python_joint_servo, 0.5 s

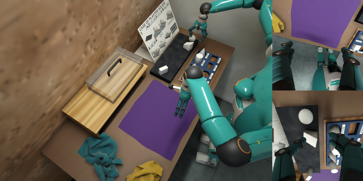R joints 92 91 -94 90 -75 73 28, 454 -472 146, 0 1 -100, -98 22 0, 62, tips 0 -40 145, 12 39 146, -12 39 147. L joints 121 67 -91 106 -64 86 -29, 431 170 297, 0 0 -100, 1 -100 0, 126, tips 0 75 145, 12 -74 147, -12 -74 147. Torso joints 476. Base. Camera 469 633 1121, 21 -47 -86, -93 -36 -4
right.servo_j([1.612, 1.587, -1.647, 1.574, -1.312, 1.277, 0.495])
right.gripper.move(0.062)
right.move_thumb(0.000, -0.040, 0.145)
right.move_index(0.012, 0.039, 0.146)
right.move_middle(-0.012, 0.039, 0.147)
left.servo_j([2.106, 1.174, -1.587, 1.843, -1.125, 1.497, -0.506])
left.gripper.move(0.126)
left.move_thumb(0.000, 0.075, 0.145)
left.move_index(0.012, -0.074, 0.147)
left.move_middle(-0.012, -0.074, 0.147)
torso.move(0.476)
base.move(0.000, 0.000, 0.000)

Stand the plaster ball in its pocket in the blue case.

right.servo_j([1.493, 1.492, -1.639, 1.274, -1.259, 1.225, 0.270])
right.move_thumb(0.000, -0.041, 0.145)
right.move_index(0.012, 0.040, 0.146)
right.move_middle(-0.012, 0.040, 0.147)
